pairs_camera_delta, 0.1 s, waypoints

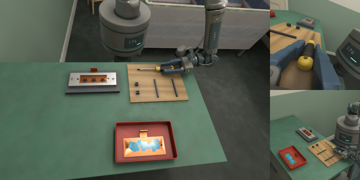R 157 -135 778, -98 15 9, -9 -86 51, 31. Base. Camera 604, 11 -52 -85

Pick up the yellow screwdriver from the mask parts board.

position x=+0 y=+0 z=+0 rotation rx=+0.3 ry=-0.3 rz=-0.4 grip=-10 | base forward=+0 left=+0 turn_left=+0.0
